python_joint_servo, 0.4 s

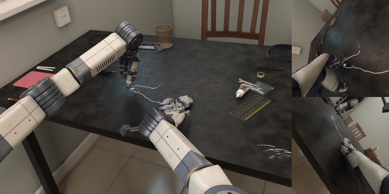R joints 80 -7 -91 65 40 -55 44, 643 199 719, 28 -5 -96, 76 63 19, 30, tips 55 104 75, 27 143 97, 4 154 102, -18 145 97, -40 122 87. L joints 82 35 -57 46 36 -94 37, 697 466 809, -29 7 -95, -73 -66 17, 59, tips 15 -10 125, 21 -84 126, 4 -84 125, -13 -84 121, -27 -87 109. Torso joints 471. Base. Camera 148 -318 1371, 51 65 -56, 74 -67 -11
right.servo_j([1.403, -0.118, -1.587, 1.129, 0.700, -0.961, 0.764])
right.gripper.move(0.030)
right.move_thumb(0.055, 0.104, 0.075)
right.move_index(0.027, 0.143, 0.097)
right.move_middle(0.004, 0.154, 0.102)
right.move_ring(-0.018, 0.145, 0.097)
right.move_little(-0.040, 0.122, 0.087)
left.servo_j([1.429, 0.611, -0.989, 0.802, 0.633, -1.640, 0.646])
left.gripper.move(0.059)
left.move_thumb(0.015, -0.010, 0.125)
left.move_index(0.021, -0.084, 0.126)
left.move_middle(0.004, -0.084, 0.125)
left.move_ring(-0.013, -0.084, 0.121)
left.move_little(-0.027, -0.087, 0.109)
torso.move(0.471)
base.move(0.000, 0.000, 0.000)

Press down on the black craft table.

right.servo_j([1.403, -0.128, -1.586, 1.106, 0.705, -0.953, 0.753])
right.gripper.move(0.029)
right.move_little(-0.040, 0.124, 0.084)
left.servo_j([1.430, 0.603, -0.998, 0.777, 0.610, -1.644, 0.674])
left.move_thumb(0.015, -0.011, 0.125)
left.move_middle(0.004, -0.083, 0.125)
left.move_little(-0.027, -0.086, 0.109)
